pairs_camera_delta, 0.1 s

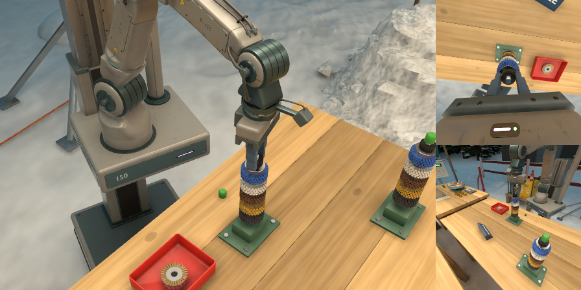R 78 27 914, 0 75 67, -46 59 -66, 31. Camera 869, 0 -75 -67

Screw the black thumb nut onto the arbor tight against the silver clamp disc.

position x=+0 y=+1 z=-1 grip=+15
